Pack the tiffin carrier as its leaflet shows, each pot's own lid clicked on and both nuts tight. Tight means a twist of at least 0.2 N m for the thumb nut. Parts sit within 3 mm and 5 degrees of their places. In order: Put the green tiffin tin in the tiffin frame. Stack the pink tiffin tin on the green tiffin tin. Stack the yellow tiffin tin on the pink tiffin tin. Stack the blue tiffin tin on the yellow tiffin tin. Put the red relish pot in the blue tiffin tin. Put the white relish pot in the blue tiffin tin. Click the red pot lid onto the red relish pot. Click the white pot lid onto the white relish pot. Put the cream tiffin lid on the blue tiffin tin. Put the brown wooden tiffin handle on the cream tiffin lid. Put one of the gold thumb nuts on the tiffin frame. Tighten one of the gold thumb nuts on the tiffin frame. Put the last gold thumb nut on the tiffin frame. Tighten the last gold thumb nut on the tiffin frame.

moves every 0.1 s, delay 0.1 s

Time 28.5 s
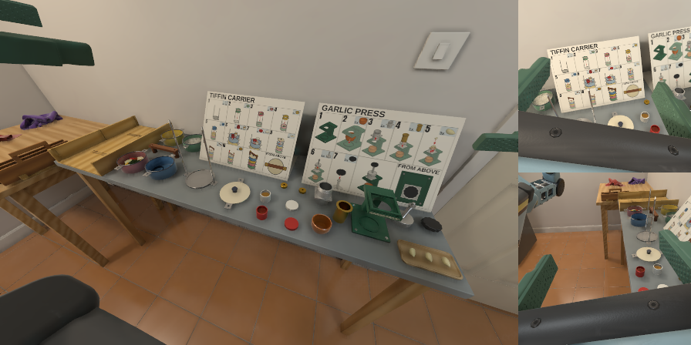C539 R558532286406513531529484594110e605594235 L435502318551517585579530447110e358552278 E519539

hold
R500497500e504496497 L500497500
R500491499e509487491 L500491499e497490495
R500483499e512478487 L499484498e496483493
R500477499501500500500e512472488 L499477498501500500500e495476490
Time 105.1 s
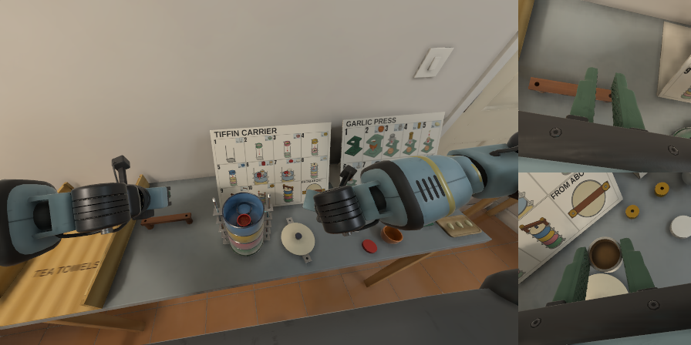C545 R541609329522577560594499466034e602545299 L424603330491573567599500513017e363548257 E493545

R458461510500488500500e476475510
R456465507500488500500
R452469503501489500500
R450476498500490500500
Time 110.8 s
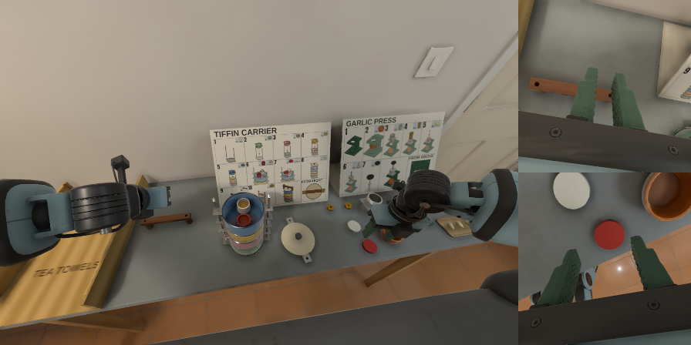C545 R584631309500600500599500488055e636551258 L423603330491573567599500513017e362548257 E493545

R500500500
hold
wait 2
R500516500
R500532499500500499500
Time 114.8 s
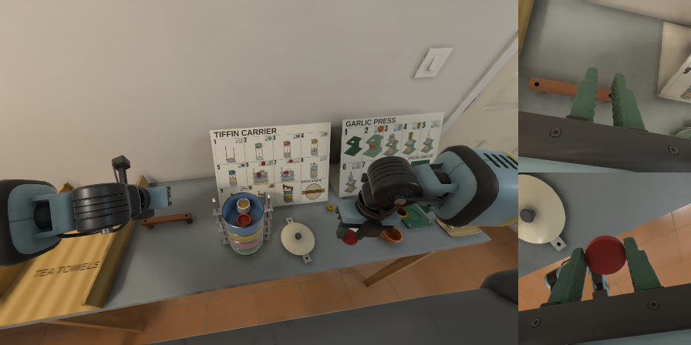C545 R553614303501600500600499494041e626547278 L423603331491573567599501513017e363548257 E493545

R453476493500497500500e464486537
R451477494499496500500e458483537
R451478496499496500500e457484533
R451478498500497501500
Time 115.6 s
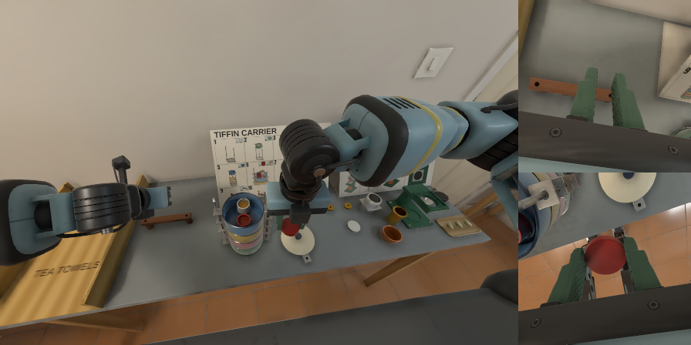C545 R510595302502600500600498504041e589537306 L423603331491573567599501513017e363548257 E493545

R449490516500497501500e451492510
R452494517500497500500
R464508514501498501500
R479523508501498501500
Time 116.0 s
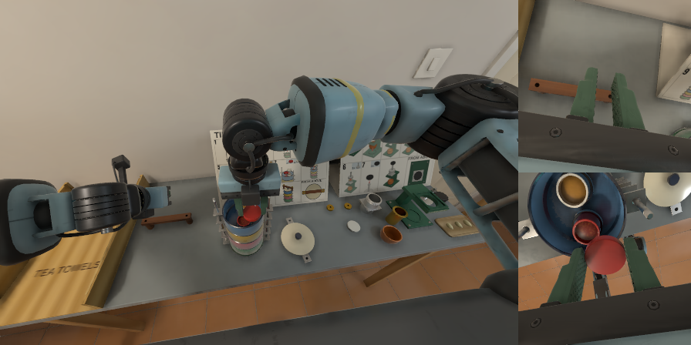C545 R489592309502600499600498507041e567534311 L423603331491573568599500513017e363548257 E493545

R491517504
R498506502500500500500
hold
hold
hold
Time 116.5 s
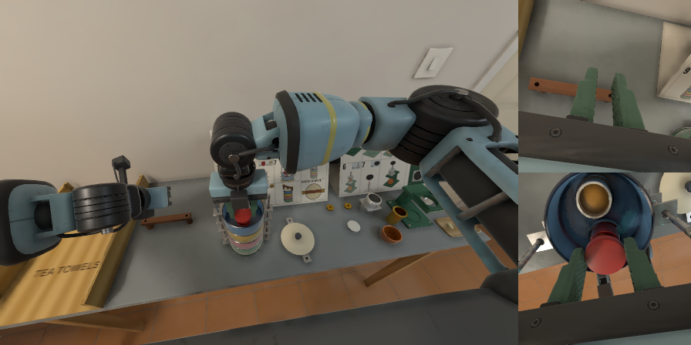C545 R485598310501600500600499508041e561537312 L423603331491573567599500513017e363548257 E493545

hold
hold
R501500500
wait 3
R500507500
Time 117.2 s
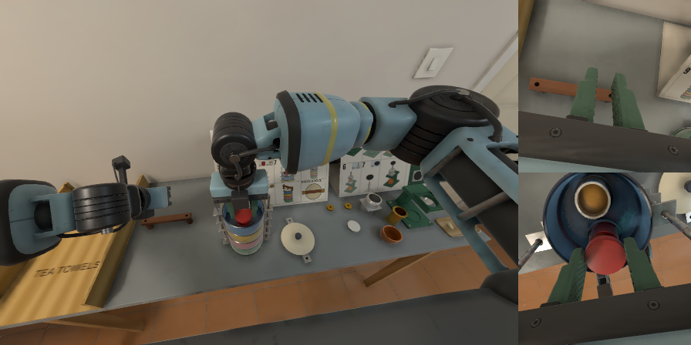C545 R485598310501600500600499508041e561537312 L423603331491573567599500513017e363548257 E493545

R500513500
R499512500
R499509500
R500508500
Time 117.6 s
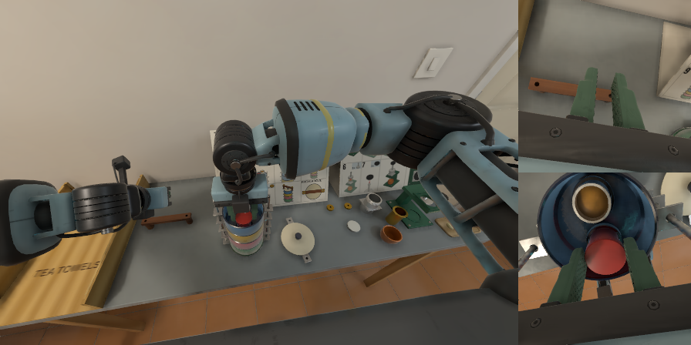C545 R485601310501600500600499508041e561539312 L423603331491573567599500513017e363548257 E493545

R500508500
R500508500
R500509500
R500509500
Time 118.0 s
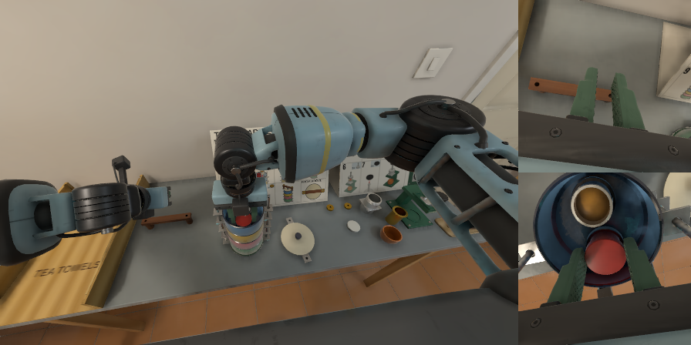C545 R485604310501600500600499508041e561541312 L423603331491573568599500513017e363548258 E493545

R501508500
R501503500
R501497500
R501491500
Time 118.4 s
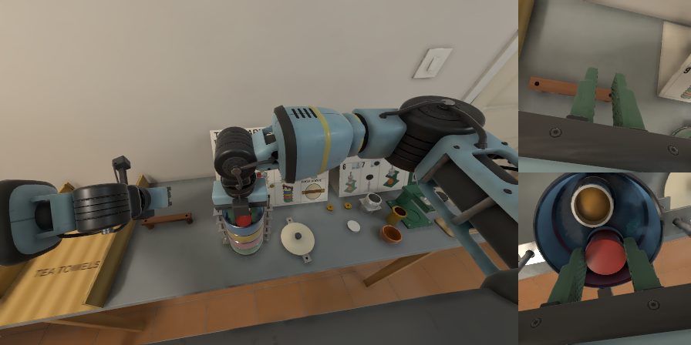C545 R485604310501600500600499508041e561541312 L423604331491573567599500513017e363548258 E493545

R500486500
R500490499
hold
hold
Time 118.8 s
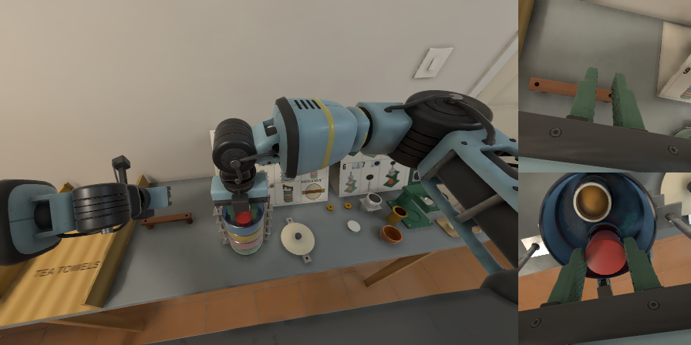C545 R485600310501600500600499508041e561539312 L423603331491573568599500513017e363548257 E493545

hold
R500504500
R500508500
R500511500
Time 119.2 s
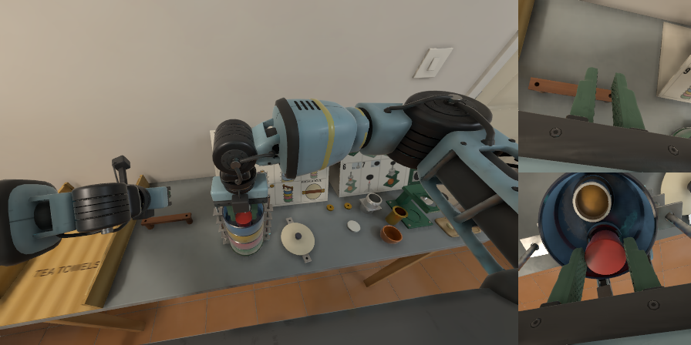C545 R485602310501600500600499508041e561539312 L423603331491573567599500513017e363548257 E493545

R500510501
R500506500
R500502500
hold
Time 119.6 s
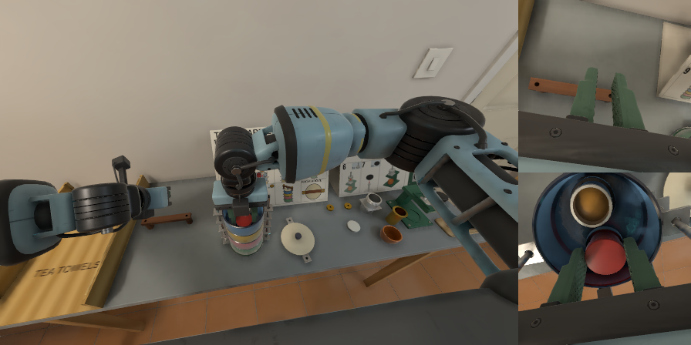C545 R485604310501600500600499508041e561541312 L423603331491573568599500513017e363548257 E493545

hold
R500502500500500500510
R500502500500500500505
hold
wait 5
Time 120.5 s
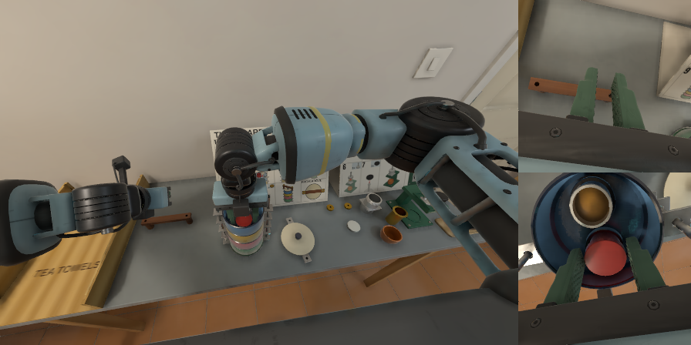C545 R485605310501600500600499508046e561541312 L423603331491573567599500513017e363548257 E493545

R500494500
R500484500
R501472500
R503461499
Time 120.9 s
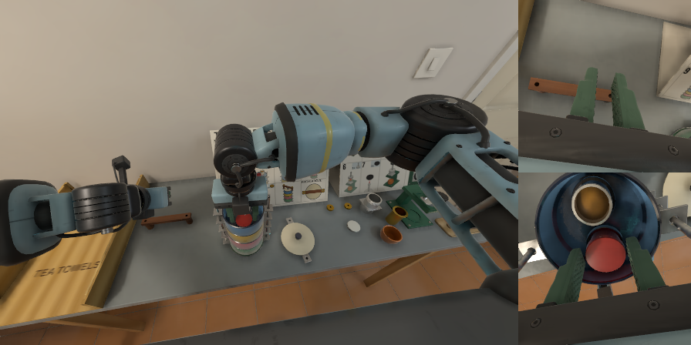C545 R485602310501600500600499508046e561540312 L423603331491573567599500513017e363548257 E493545

R515467498500501500500e516478496
R535486497500503500500
R551504496499504500503
R556511495499504500500
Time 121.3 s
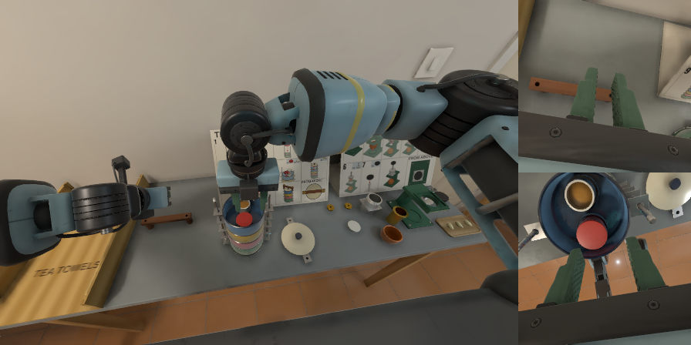C545 R493590309501600500600499506046e570532310 L424603330491573567599500513017e363548257 E493545

R554514496500504500500
R552515497500504500500
R553517500500504500500
R553518503500504499500e549510474
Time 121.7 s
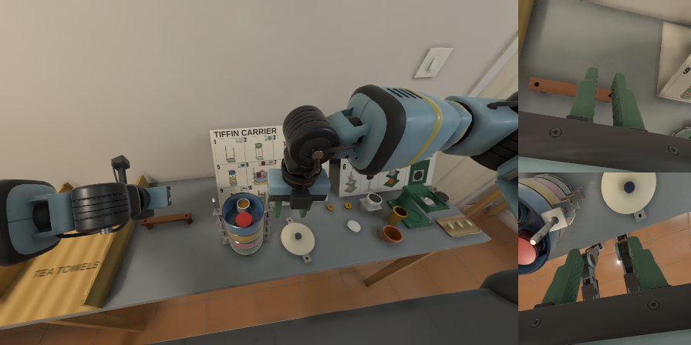C545 R513594308500600500600500501049e593537304 L423603330491573568599500513017e362548257 E493545

R552519506500505499503e546511471
R550521509500505500500e541512469
R549523512500504500500e537512468
R547524516500504500500e529511471
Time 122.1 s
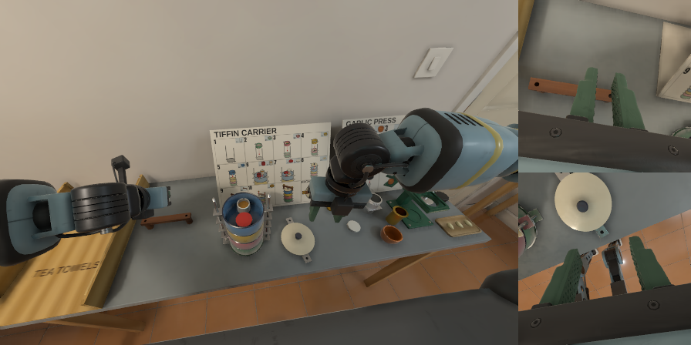C545 R539604310500600500600500493052e614542291 L424603330491573568599500513017e363548257 E493545

R546525518500504500500
R545526519500504500500
R545527520501505499503
R544526521501505500500
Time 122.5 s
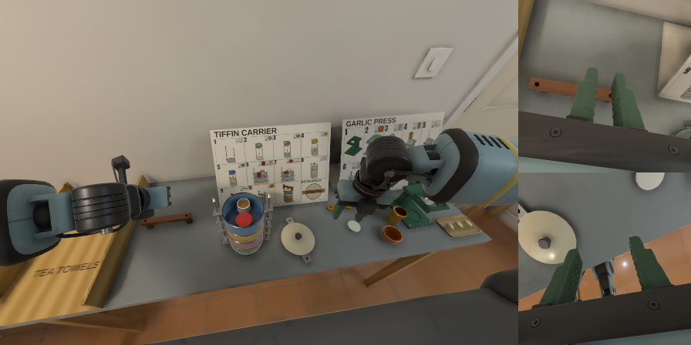C545 R557613316500600500599500488052e625547279 L423603330491573567599500513017e363548257 E493545

R539530519500504500500
R530536514
R518531508501501500500
R508515503501501500500
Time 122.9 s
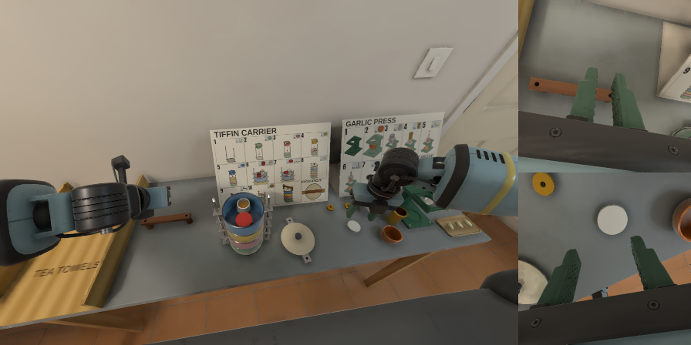C545 R575626324500600499598500482055e629551273 L423603330491573568599500513017e362548257 E493545

hold
hold
hold
hold
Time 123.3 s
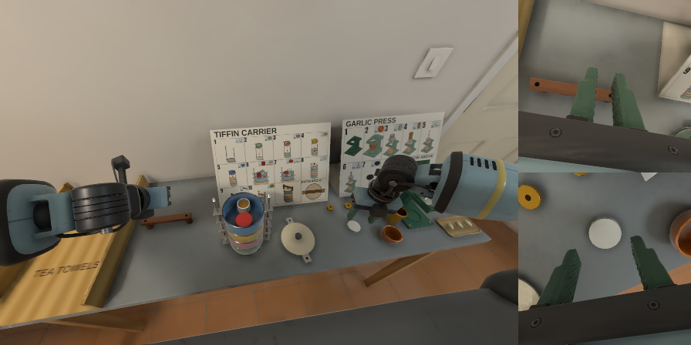C545 R579632325500600500598500481055e629553272 L423603330491573567599500513017e363548257 E493545

hold
R499500501
hold
R499500500
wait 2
R500516499500500499500e497501505
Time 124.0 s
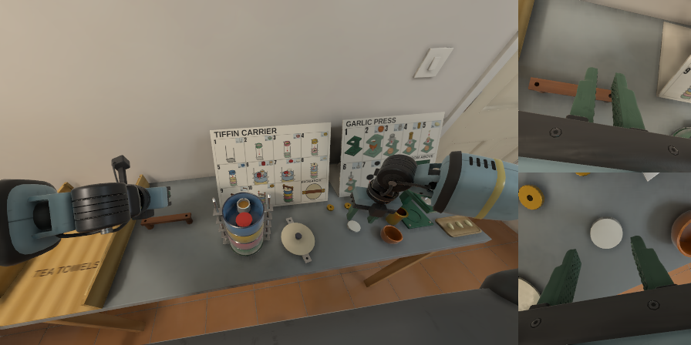C545 R578632325500600500598500481055e629553273 L424603330491573567599500513017e363548257 E493545

R501531498
R501531499
R500522499
R500511500500500500500
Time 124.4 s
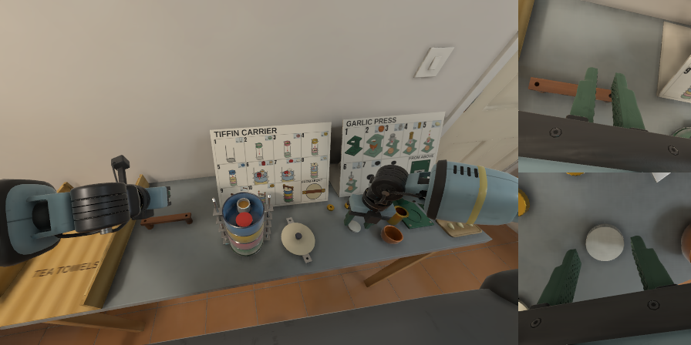C545 R578641325501600500598499481055e627554275 L424603330491573567599500513017e363548257 E493545

hold
R500500500
R500500500500500500460
R500501500500500500460
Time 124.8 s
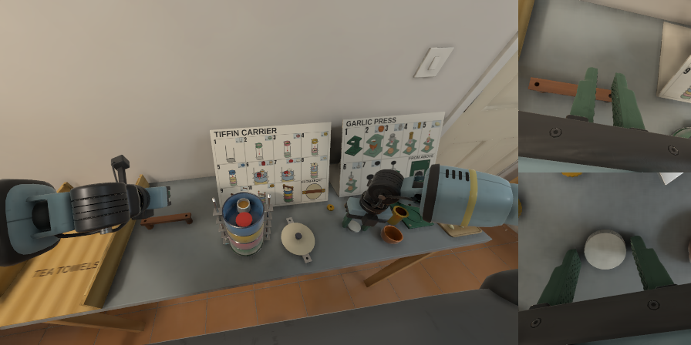C545 R578644325501600500598499481055e627556276 L424603330491573567599500513017e363548257 E493545

R500500500500500500460
R500500500500500500490
R500500500500500500490
R500500500500500500490
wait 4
R500494500
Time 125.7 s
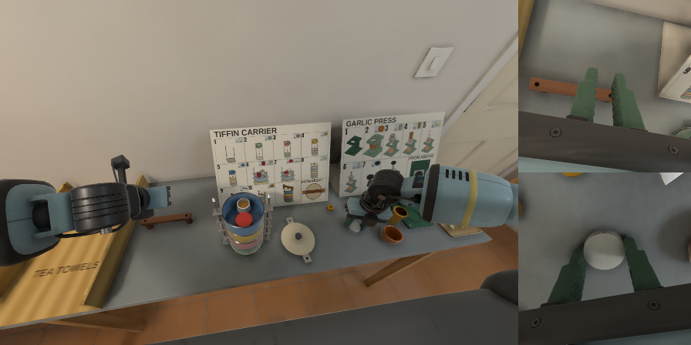C545 R578644325501600500598499481041e627556276 L424603330491573567599500513017e363548257 E493545

R500486500
R500471500
R500461500
R500472499
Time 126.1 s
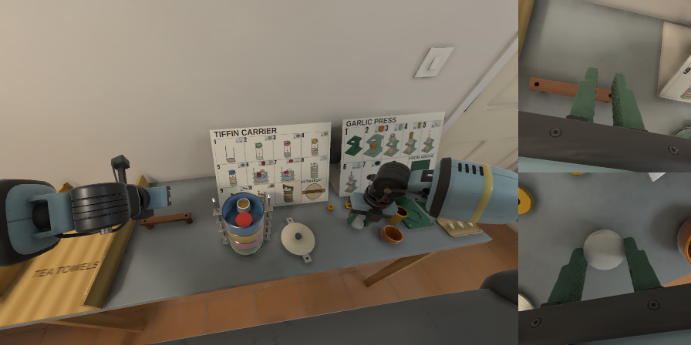C545 R578635325501600500598499481041e628554274 L424603330491573567599500513017e362548257 E493545

hold
R500500500
hold
R497498501
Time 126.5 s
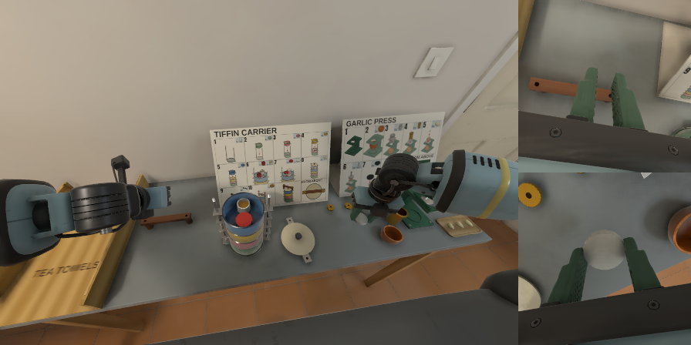C545 R578630324501600500598499481041e629552272 L424603330491573567599500513017e363548257 E493545

R482487505500499500500
R466476509500497500500e484492523
R459471511500496500500e479489528
R458470511500496500500e478488528
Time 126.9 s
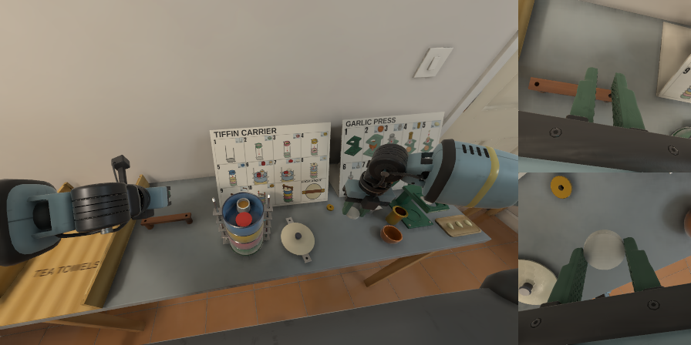C545 R568624328501600500599499484041e626551278 L423603331491573568599500513017e362548257 E493545

R458471510499496500500
R458470509499496500500
R456470509500496500500
R455473507500496500500
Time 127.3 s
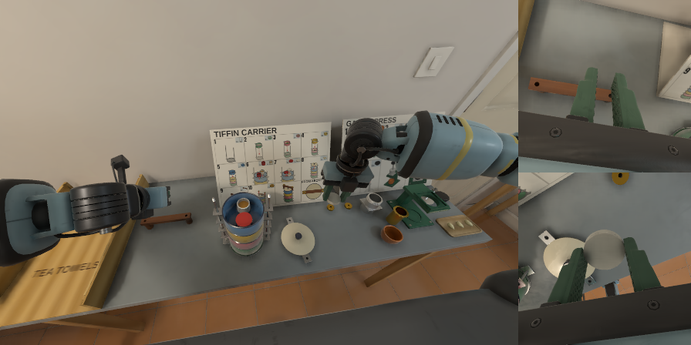C545 R552612331501600499599499489041e615545289 L423603330491573567599500513017e362548257 E493545

R454475504500495500500
R454476502500495500500e466486521
R452478499500496500500e463486520
R451481496500497501500e462488518
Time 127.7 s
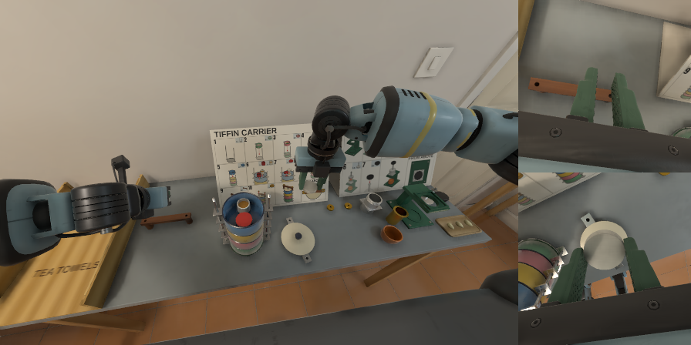C545 R530599334501600499600499497041e601541300 L423603331491573568599500513017e363548257 E493545

R451486492500497501500
R451487490501496500500
R451490486500496500500
R451493483500496500500
